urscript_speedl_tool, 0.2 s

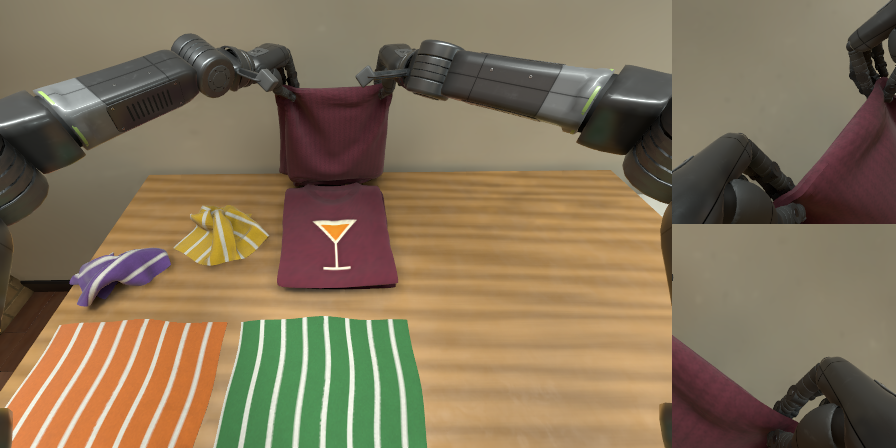R 102 262 641, -10 83 56, -15 -56 81, 3, tips 15 33 124, 23 50 126, 9 53 127, -13 48 122, -28 49 110. L -98 263 634, 28 83 49, -41 57 -71, 2, tips 20 -33 125, 22 -52 126, 5 -50 125, -13 -47 121, -28 -49 109. Base. Head 0 46. Camera 1373, 0 75 66, 100 0 0

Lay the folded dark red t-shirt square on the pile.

speedl(in_tool([0.013, -0.102, 0.001, 0.00, 0.00, 0.00]), a=5) # right
rq_move(255) # right
set_thumb([0.000, 0.000, 0.000]) # right
set_index([0.000, 0.000, 0.000]) # right
set_middle([0.000, 0.000, 0.000]) # right
set_ring([0.000, 0.000, 0.000]) # right
set_little([0.000, 0.000, 0.000]) # right
speedl(in_tool([0.043, 0.090, 0.007, 0.01, -0.01, 0.00]), a=5) # left
rq_move(255) # left
set_thumb([0.000, 0.000, 0.000]) # left
set_index([0.000, 0.000, 0.000]) # left
set_middle([0.000, 0.000, 0.000]) # left
set_ring([0.000, 0.000, 0.000]) # left
set_little([0.000, 0.000, 0.000]) # left
set_base([0.000, 0.000, 0.00])
set_head([0.00, 0.00])
